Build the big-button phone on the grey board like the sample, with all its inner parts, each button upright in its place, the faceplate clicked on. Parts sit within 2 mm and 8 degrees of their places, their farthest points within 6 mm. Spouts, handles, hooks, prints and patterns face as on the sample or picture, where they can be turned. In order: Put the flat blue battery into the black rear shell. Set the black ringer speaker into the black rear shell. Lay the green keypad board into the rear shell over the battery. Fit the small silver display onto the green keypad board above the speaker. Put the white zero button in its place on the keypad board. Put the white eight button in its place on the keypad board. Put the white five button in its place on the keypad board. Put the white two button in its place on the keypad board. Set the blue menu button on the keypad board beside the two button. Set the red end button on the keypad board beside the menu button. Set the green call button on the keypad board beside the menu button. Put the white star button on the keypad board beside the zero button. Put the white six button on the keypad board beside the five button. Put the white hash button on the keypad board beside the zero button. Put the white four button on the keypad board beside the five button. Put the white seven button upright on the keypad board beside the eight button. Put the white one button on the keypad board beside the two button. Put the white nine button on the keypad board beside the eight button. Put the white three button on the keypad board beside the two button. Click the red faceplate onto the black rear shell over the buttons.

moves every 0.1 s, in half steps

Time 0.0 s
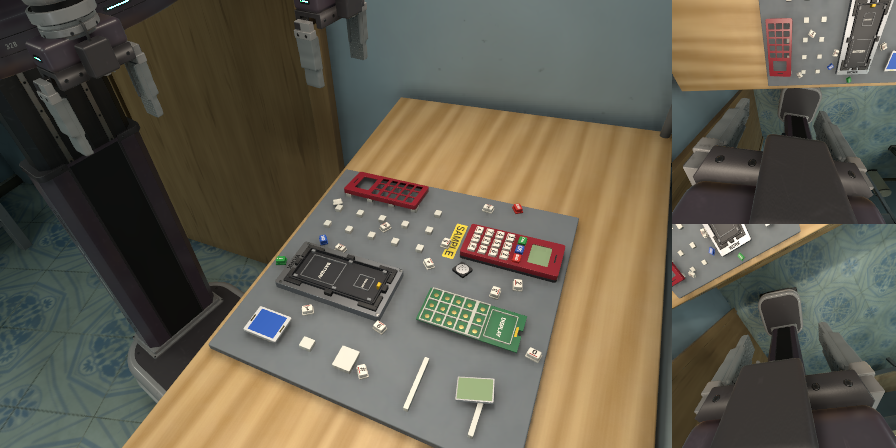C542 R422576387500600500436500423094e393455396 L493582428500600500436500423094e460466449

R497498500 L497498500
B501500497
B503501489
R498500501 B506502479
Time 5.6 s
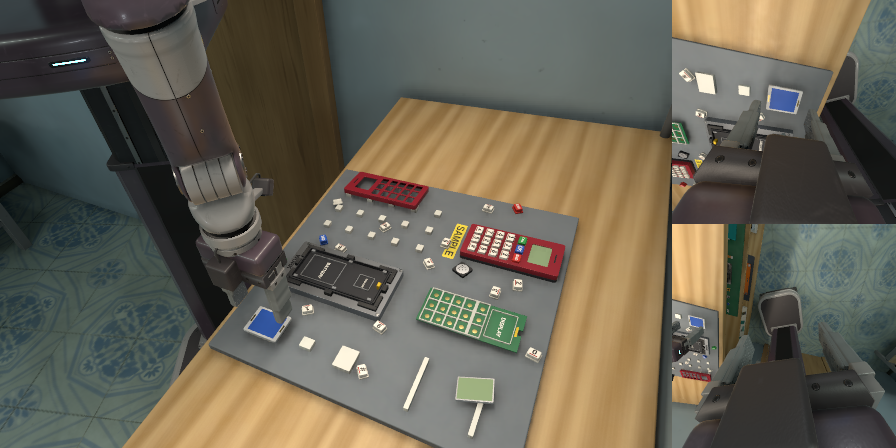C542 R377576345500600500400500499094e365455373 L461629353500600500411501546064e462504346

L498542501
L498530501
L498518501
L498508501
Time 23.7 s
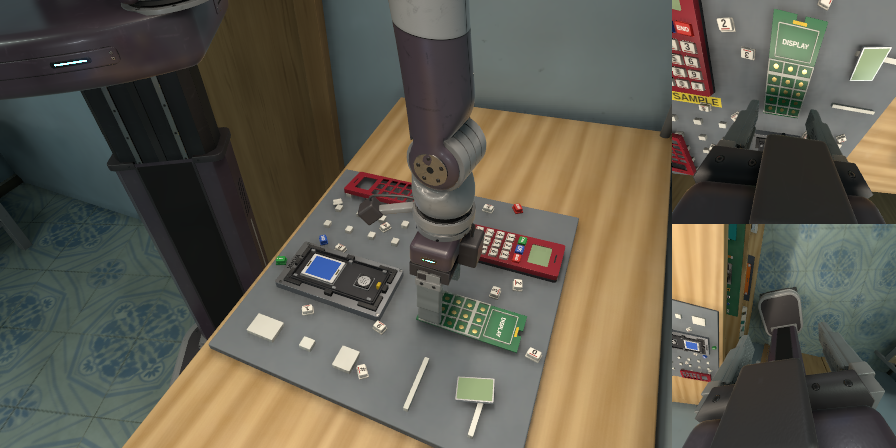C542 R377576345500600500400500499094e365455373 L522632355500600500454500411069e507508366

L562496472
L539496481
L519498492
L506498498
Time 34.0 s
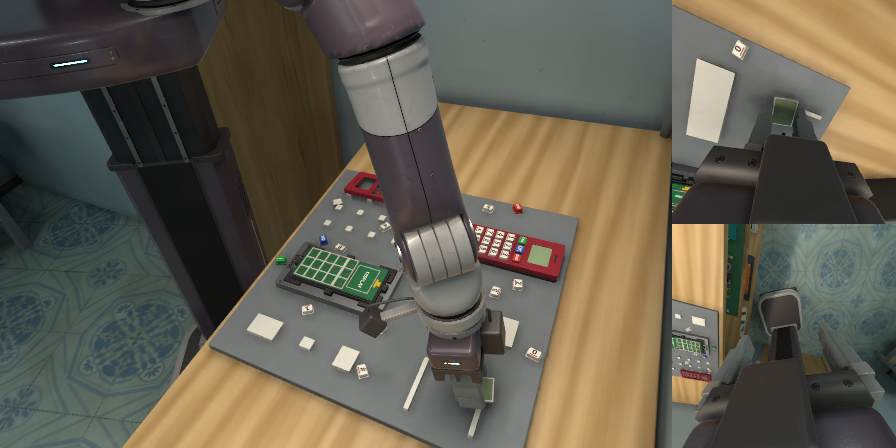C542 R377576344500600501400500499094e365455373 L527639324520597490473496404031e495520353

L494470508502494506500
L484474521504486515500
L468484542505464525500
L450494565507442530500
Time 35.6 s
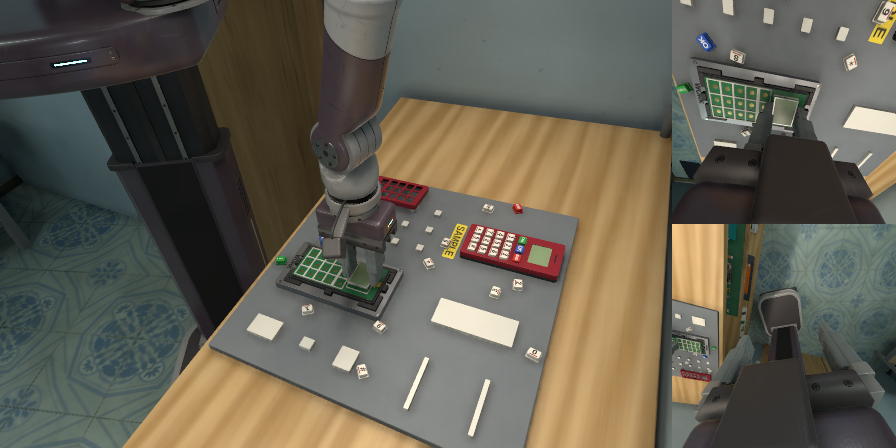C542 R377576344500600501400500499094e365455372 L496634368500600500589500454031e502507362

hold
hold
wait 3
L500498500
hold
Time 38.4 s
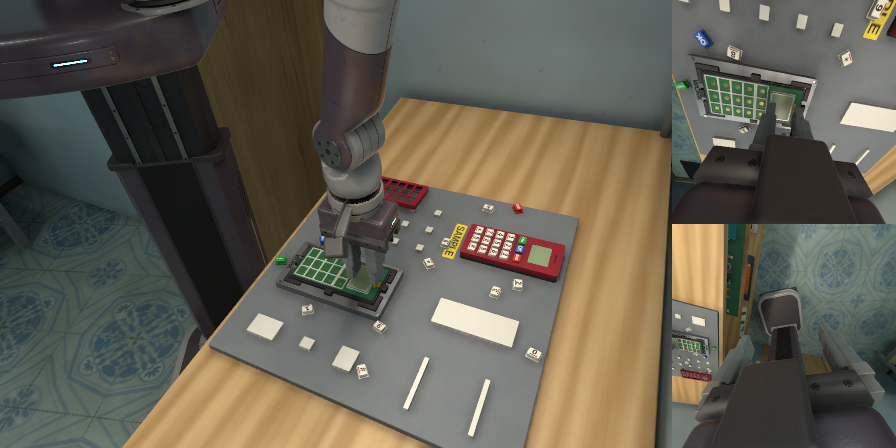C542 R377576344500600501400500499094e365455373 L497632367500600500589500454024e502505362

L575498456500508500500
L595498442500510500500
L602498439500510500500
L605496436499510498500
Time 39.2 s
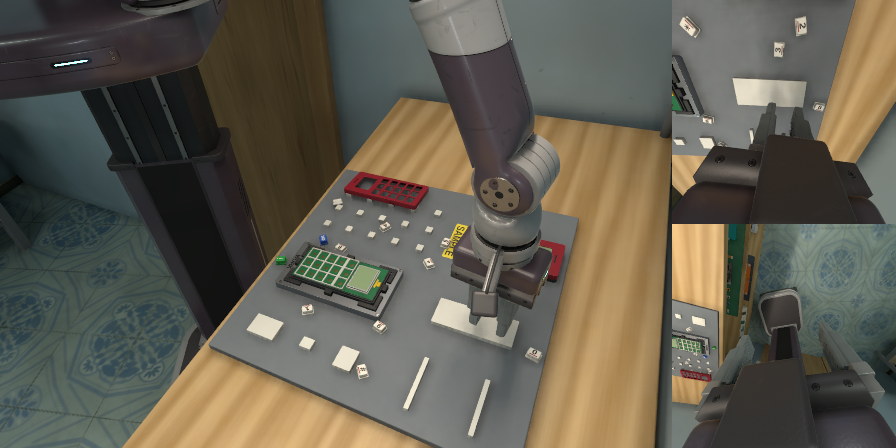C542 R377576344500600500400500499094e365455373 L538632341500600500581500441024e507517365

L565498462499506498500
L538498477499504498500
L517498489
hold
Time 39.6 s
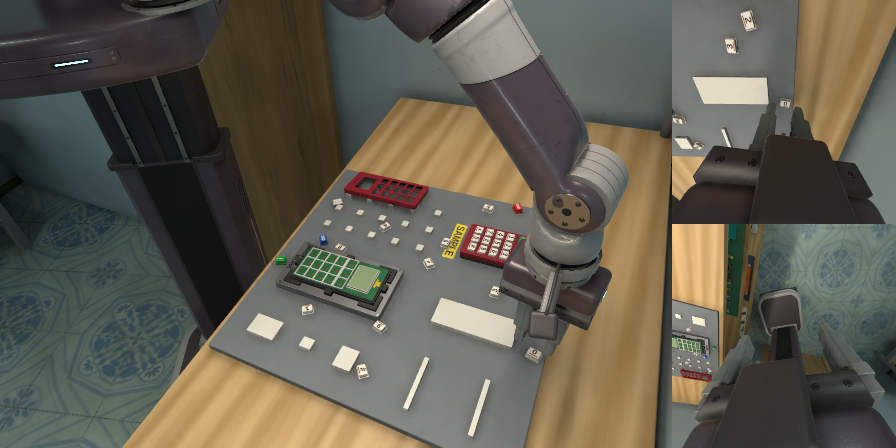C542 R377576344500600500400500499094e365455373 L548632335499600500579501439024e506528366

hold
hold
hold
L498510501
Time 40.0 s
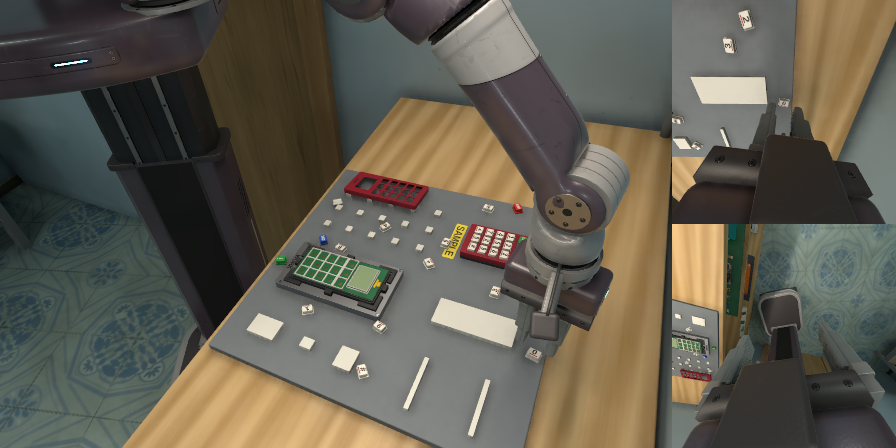C542 R377576345500600500400500499094e365455373 L548632335500600500579500439024e506528366

L497522503500502500500
L497530503
L498530501
L498522501
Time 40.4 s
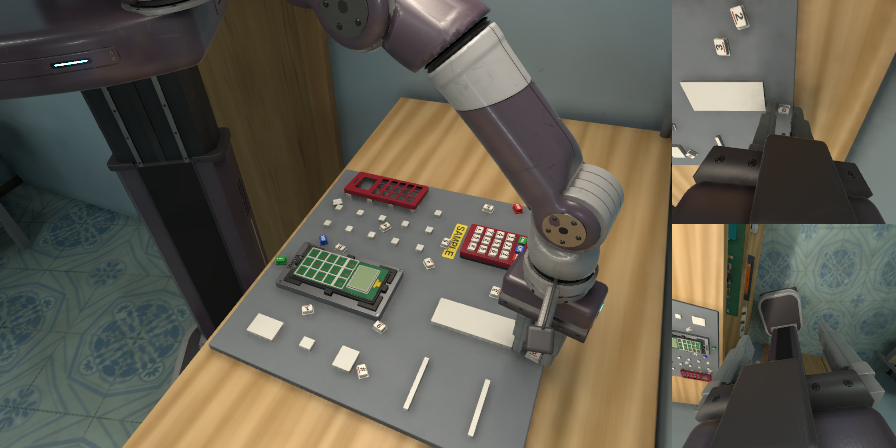C542 R377576344500600500400500499094e365455373 L548637335500600500578500438024e505537367

L498510501
hold
L497498503
L497498503499500498487
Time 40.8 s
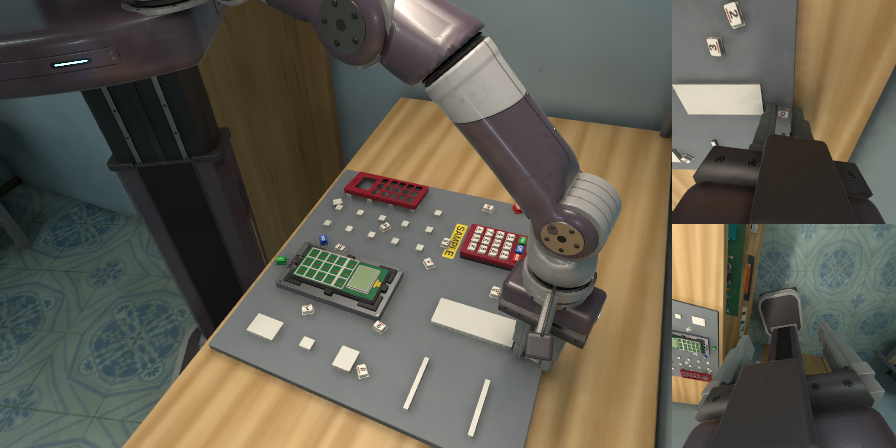C542 R377576344500600500400500499094e365455373 L548640335500600500578500438024e504539368

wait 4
L497496503500500500496
hold
hold
hold
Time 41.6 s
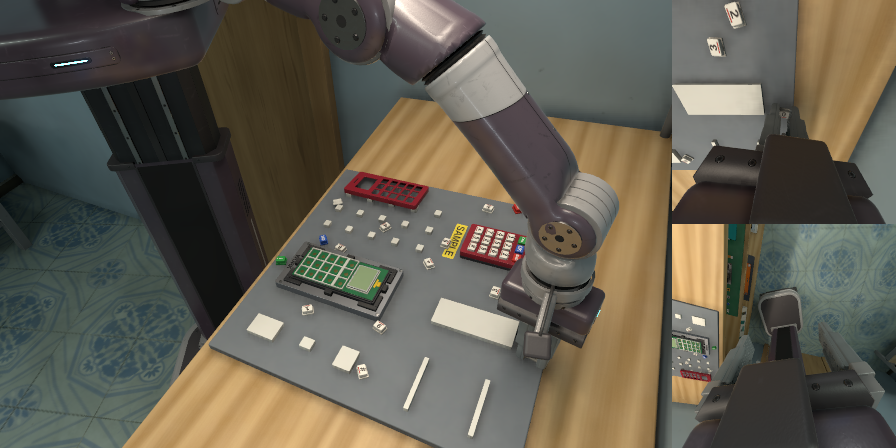C542 R377576344500600500400500499094e365455373 L548640335500600500578500438014e505539368

L500484503
L497470503
L489462506500504500500
L476464515500512500500
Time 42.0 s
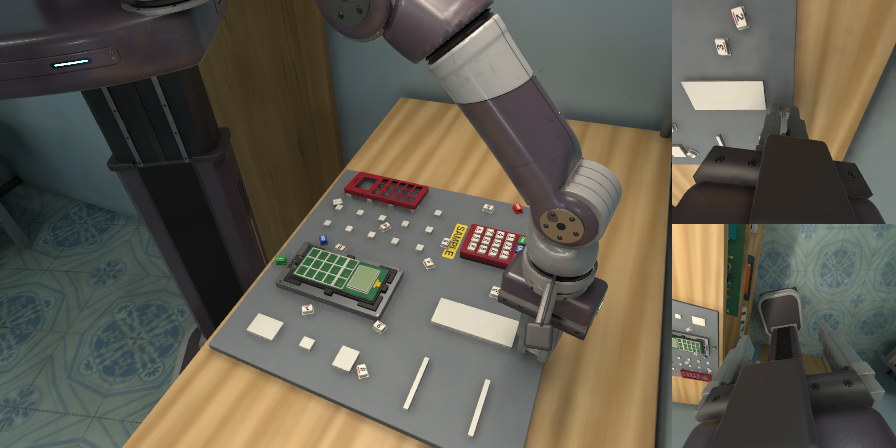C542 R377576344500600501400500499094e365455373 L548635335501600499578499437014e506531366

L449476532501526502500
L422488547501540502500
L402496558501550502500
L392496564500556500500
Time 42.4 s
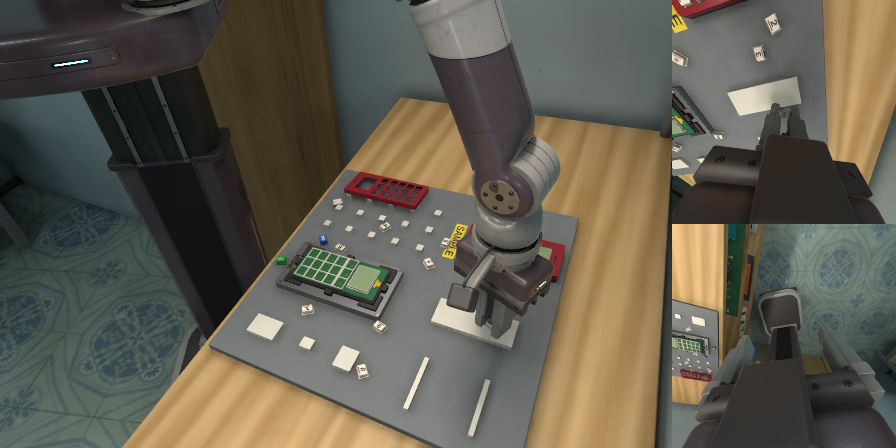C542 R377576344500600501400500499094e365455372 L536632342501600499563499422014e506514365

L389498566501558502500
L389498566501558502500
L389500563501558502500
L389498563501558502500
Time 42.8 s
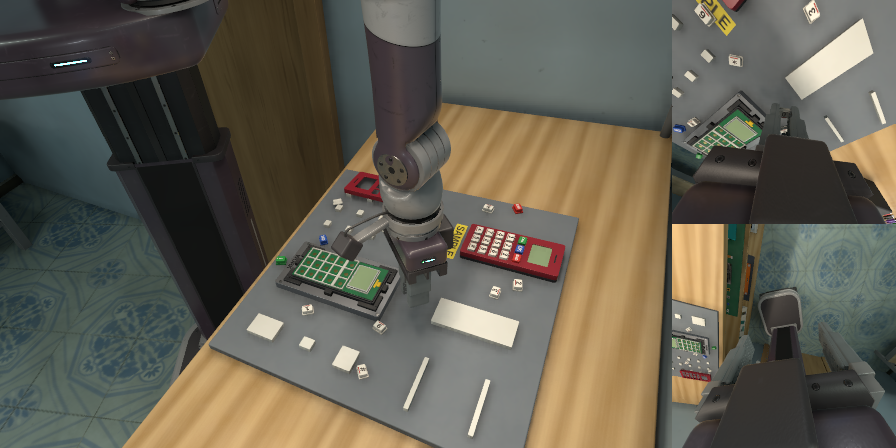C542 R377576345500600501400500499094e365455372 L511632357501600499520499402014e503506363

L389498566501558502500
Re500502500 L392498564500556500500e485510479
L395500561500554500500
L401500559500552500500
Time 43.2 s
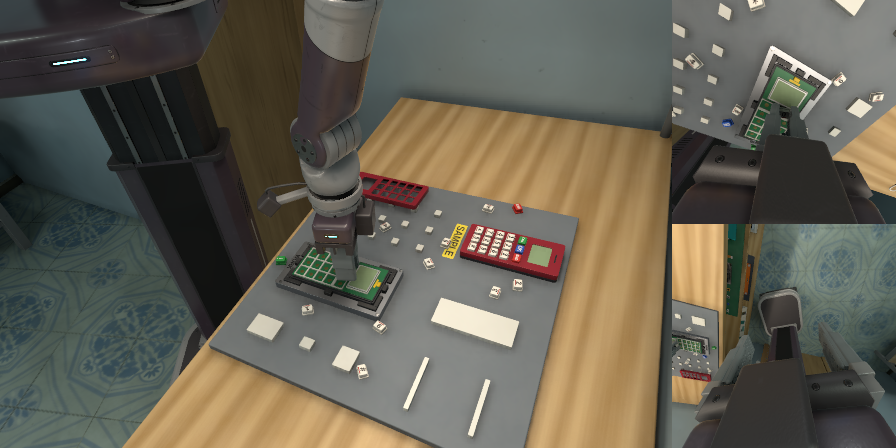C542 R377576345500600500400500499094e365455373 L488632370501600500478500402014e499507359

L420500548501542502500
L441498536501530502500
L464502522500518500500
L483504511500508500500
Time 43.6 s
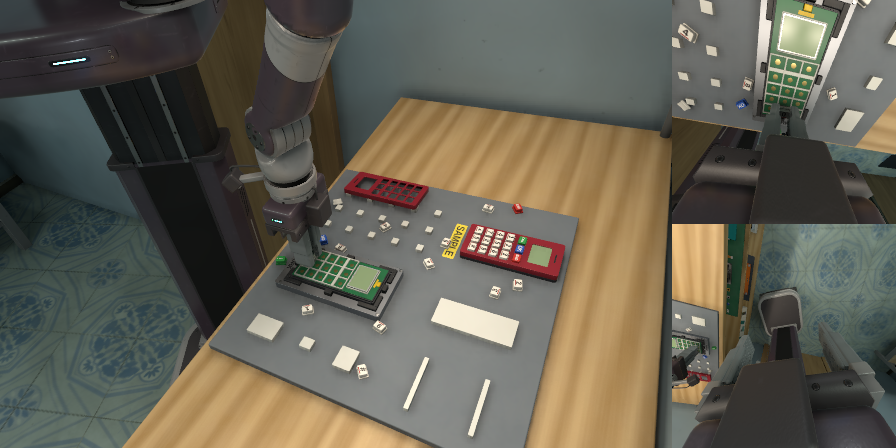C542 R377576344500600501400500499094e365455373 L475633378501600500455500411014e494513356

L494504505
L497504503
hold
hold
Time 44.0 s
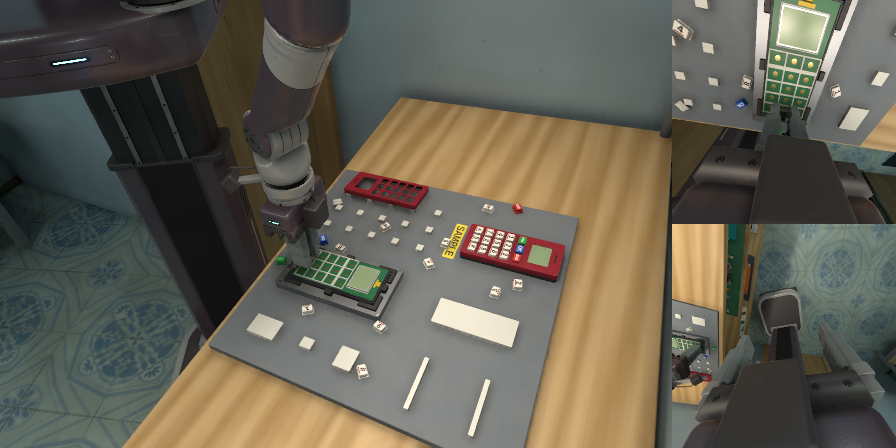C542 R377576344500600501400500499094e365455373 L475634378500600500454500411014e494514355

hold
L500500503
hold
L498502501
L498504501
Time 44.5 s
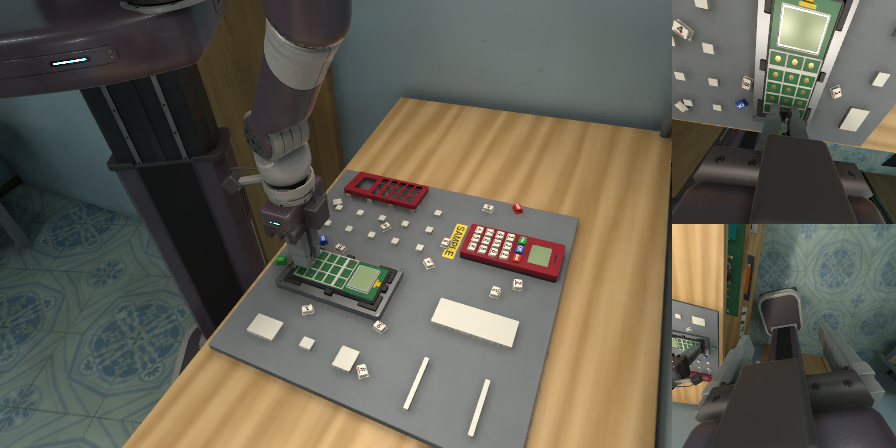C542 R377576345500600500400500499094e365455373 L475634378500600500454500411014e494514356

L498504501
hold
hold
L497498503498500501510
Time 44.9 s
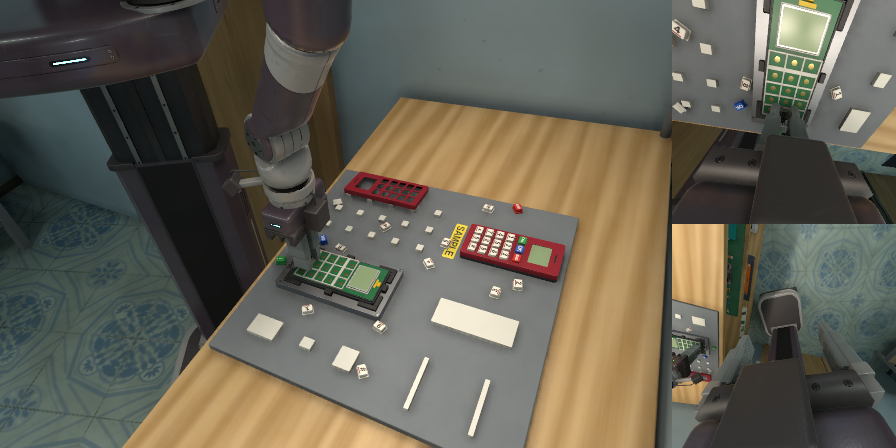C542 R377576344500600501400500499094e365455373 L475635378500600500454500411014e494515356

L497498503500500500505
hold
hold
hold
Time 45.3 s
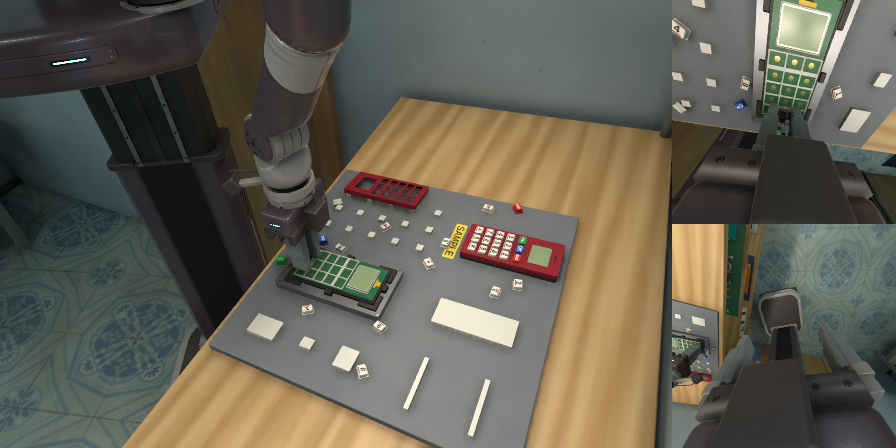C542 R377576344500600501400500499094e365455373 L475635378500600500454501411019e494515355

hold
L500490503
L500482503498502501505
L500484503498508501500
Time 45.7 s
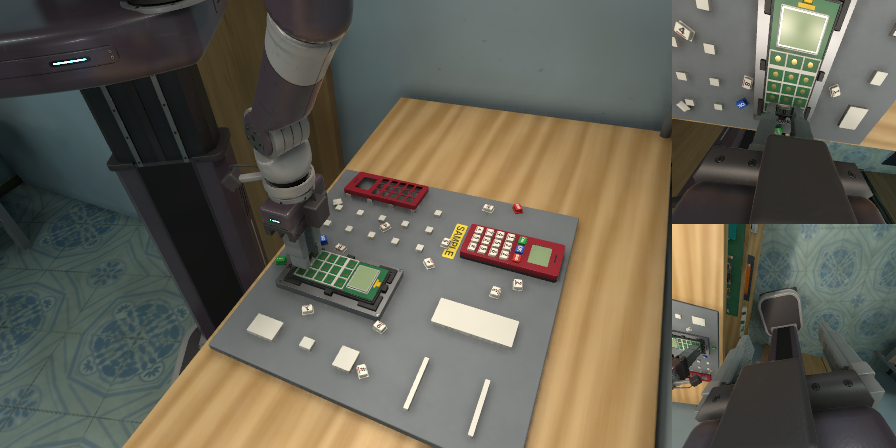C542 R377576344500600501400500499094e365455373 L475633379500600500453500412024e494513356

L502492506500520500500
L510496512499546498500
L518498519499572498500
L523498525500592500500
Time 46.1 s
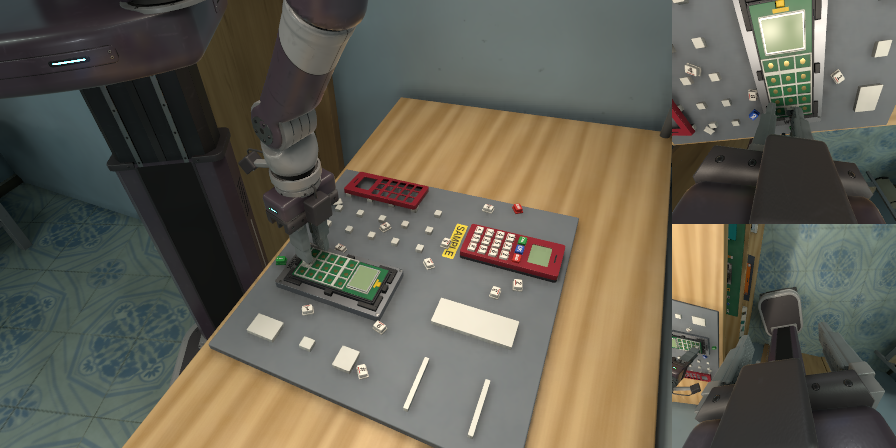C542 R377576344500600501400500499094e365455373 L477632381500600499429500430024e498512360

L526498528500600500500
L527498527500606500500
L526498528502606499500
L525498526502604499500
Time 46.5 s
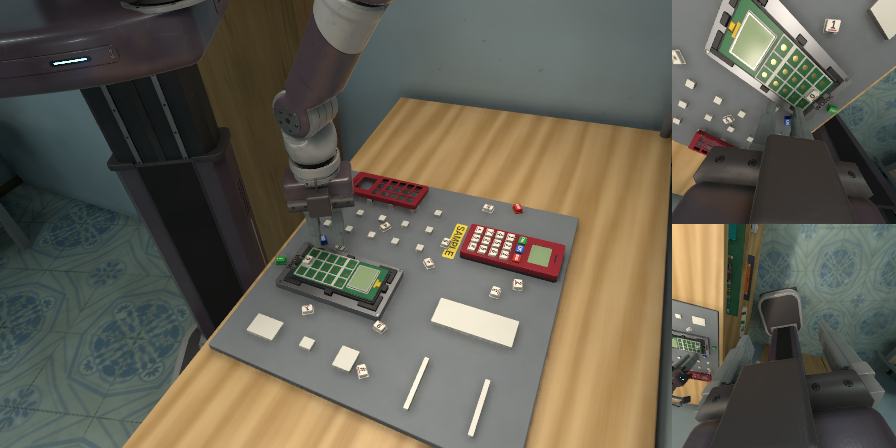C542 R377576345500600501400500499094e365455373 L484632387500600500400500507024e506512370

L523498525500598500500
L521498522499582498500
L515498518499564498500
L509498511500540500500
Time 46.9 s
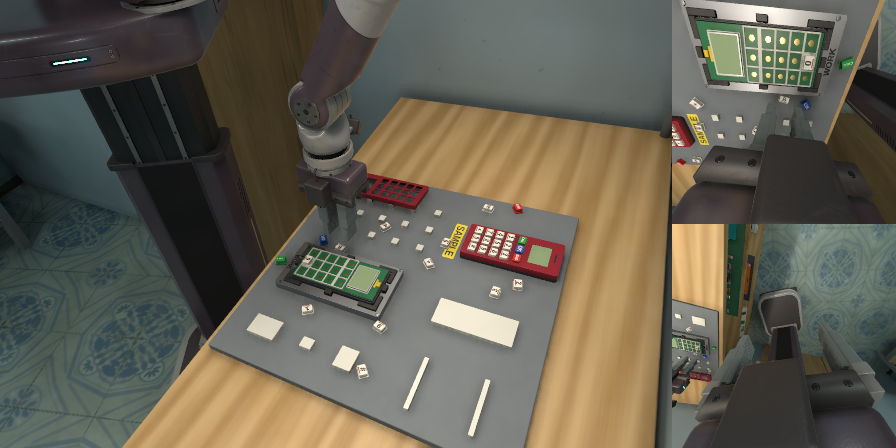C542 R377576345500600500400500499094e365455373 L488632391500600499419500558024e511511378

L504498505502518499500
L498498501502506499500
hold
hold
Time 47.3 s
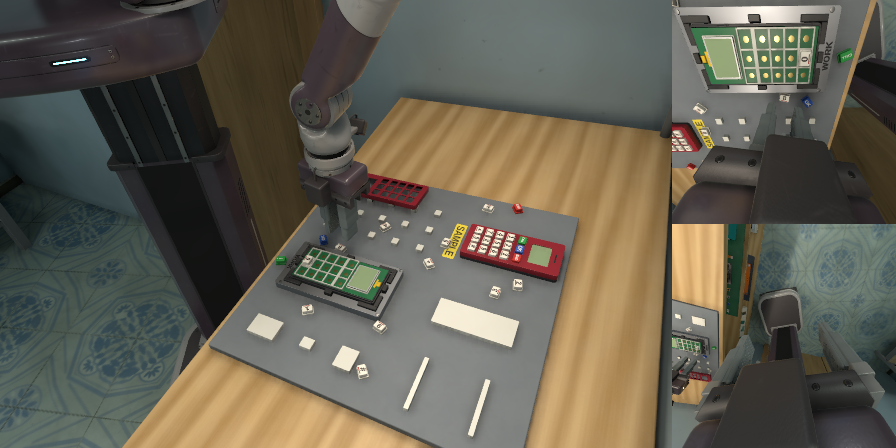C542 R377576344500600501400500499094e365455373 L488632391500600500422500562024e511511379

hold
L500510503
L501520502
L498526501
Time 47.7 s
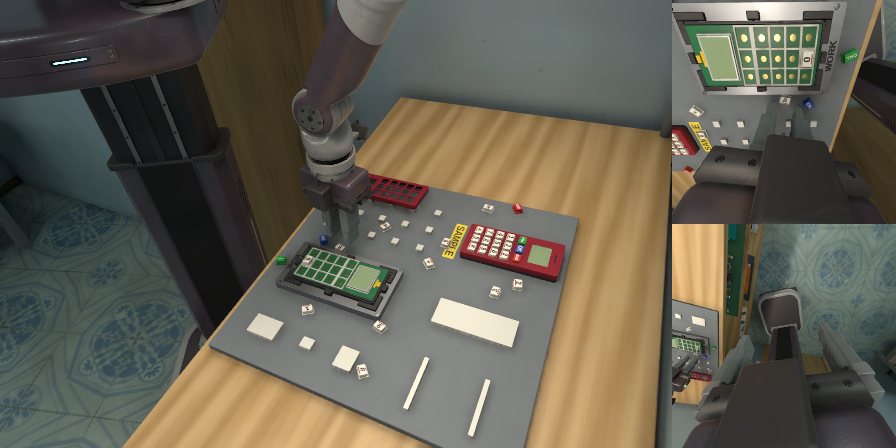C542 R377576345500600500400500499094e365455373 L489635391500600500422500562024e512513379

L498528501
L498520501
L498510501
hold
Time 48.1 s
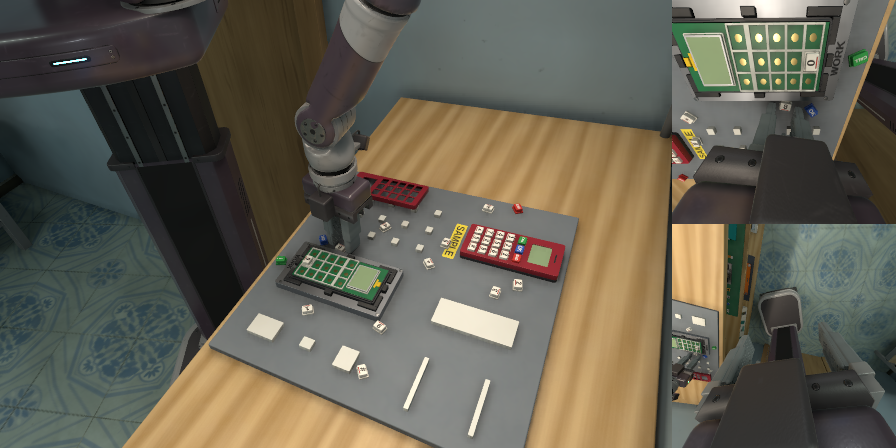C542 R377576345500600500400500499094e365455373 L489639391500600500422500562024e512518379

hold
L498498501500502500487
hold
hold
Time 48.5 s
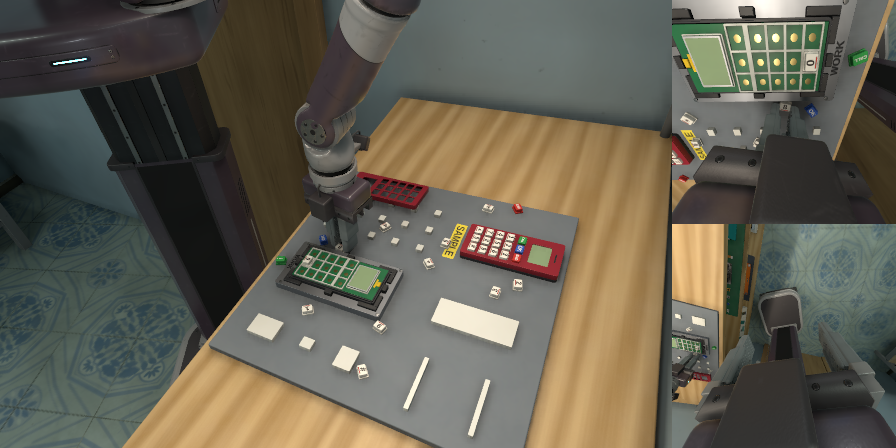C542 R377576345500600500400500499094e365455373 L489639391500600500422500563014e512518378

hold
hold
L498498501499500498496
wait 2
L497484503
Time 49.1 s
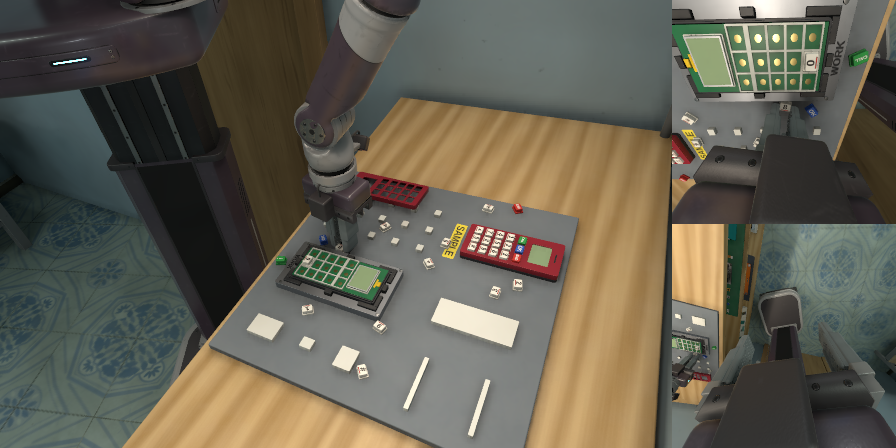C542 R377576345500600500400500499094e365455373 L489639391501600500422501563014e512518379

L497470503500498500500
L496460498500490500500
L493458495500478500500
L485470489500452500500
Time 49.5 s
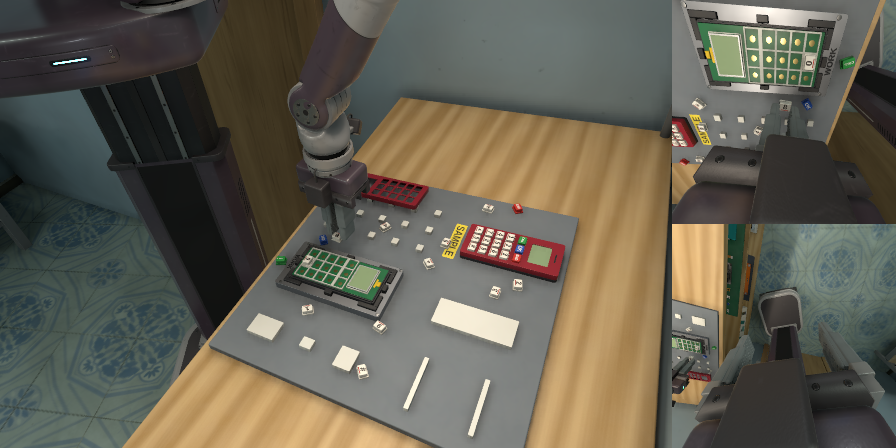C542 R377576345500600500400500499094e365455373 L488631390501600500415501553014e511511378

Re500502500 L479488481500426500500e486494465
L475498476500406500500
L472500476498398501500
L471498475498392501500
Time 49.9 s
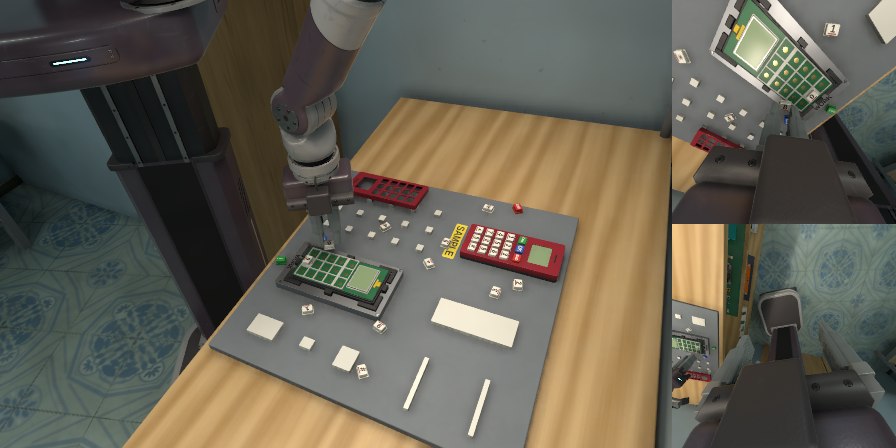C542 R377576344500600501400500499094e365455373 L483631385500600500401500487014e506510369

L471498475500392500500
L472498476500396500500
L475498476498404501500
L479498481498422501500
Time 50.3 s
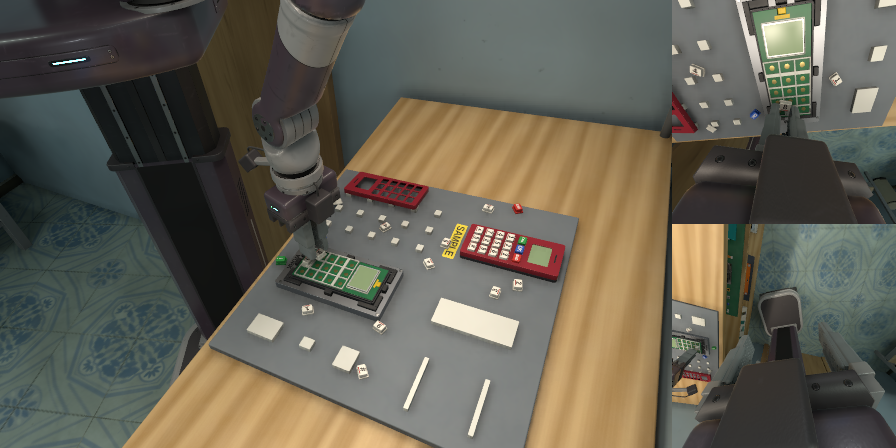C542 R377576344500600500400500499094e365455373 L478631380500600500430500429014e498510360

L484500487500442500500
L491504495499464498500
L494506499499482498500
L497508500
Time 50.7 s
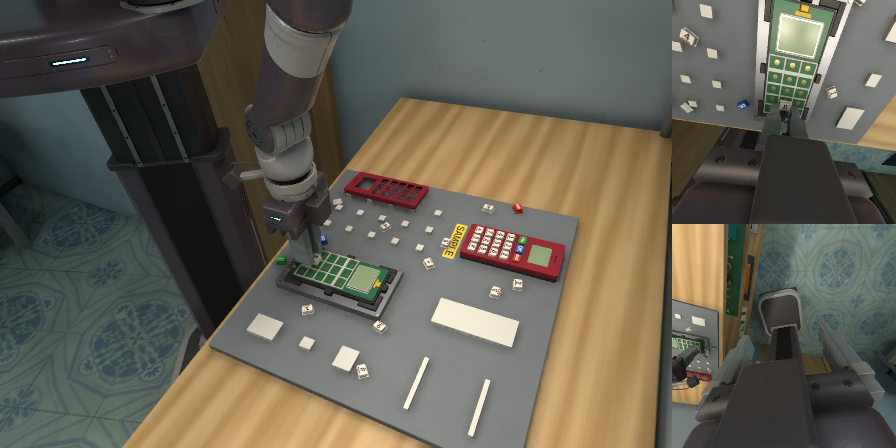C542 R377576345500600500400500499094e365455373 L476632378501600500454500411014e494511357

L498508501500498500500
hold
hold
hold
L497500503
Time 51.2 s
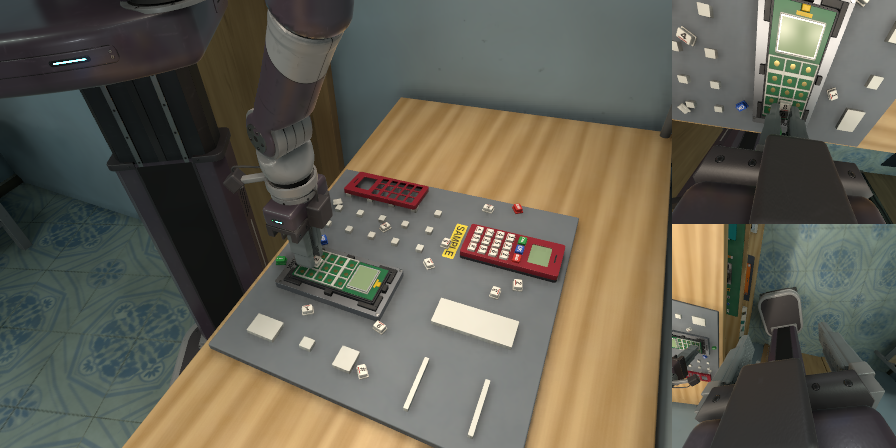C542 R377576344500600501400500499094e365455373 L476633378500600500454500411014e494512356

hold
L498500501
L498500501
hold
